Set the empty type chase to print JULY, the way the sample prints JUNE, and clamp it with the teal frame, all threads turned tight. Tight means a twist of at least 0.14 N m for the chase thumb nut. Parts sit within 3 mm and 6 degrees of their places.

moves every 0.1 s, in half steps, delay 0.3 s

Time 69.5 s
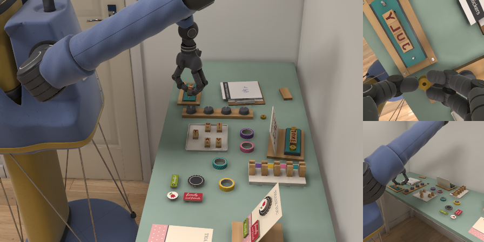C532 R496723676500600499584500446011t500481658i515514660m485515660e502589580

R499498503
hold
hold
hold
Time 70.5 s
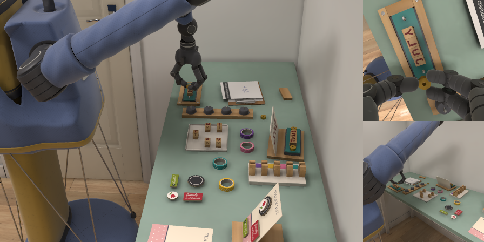C532 R496724681500600500587500452011t500481658i515514660m485515660e502589583

R499532503
R499538503
R499532503
R497526503
R499516503
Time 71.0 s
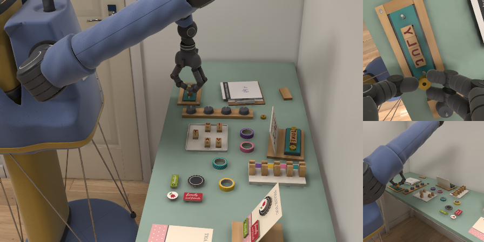C532 R496728681500600500587500452011t500481658i515514660m485515660e504593585

R498506501m500496498
hold
hold
hold
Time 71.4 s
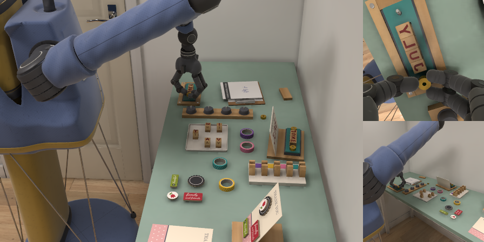C532 R496733682500600500587500451011t500481658i515514660m485515660e506596586

R499498503
R499500503
R499502503
R499506503
R497508503
R497508503
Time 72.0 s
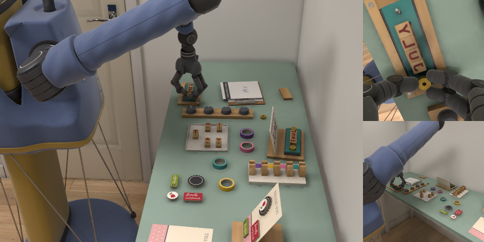C532 R496734681500600500587500451011t500481658i515514660m485515660e506596586

hold
hold
R499502503t500501499i500499499m500498499
Rt500501500i500499500m500499500
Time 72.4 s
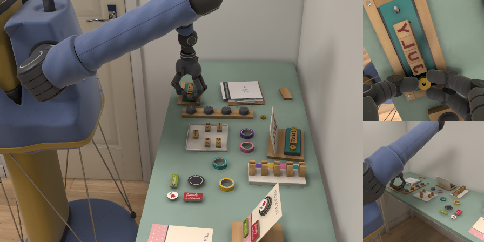C532 R496735682500600500587500451011t500481658i515513660m485515660e507597586

Rt500499500i500502500m500502500
Rt500497500i500503500m500503500
Rt500496500i500505500m500505500
Rt500492500i500511500m500509500
Rt500494500m500508500
Rt500497500
hold
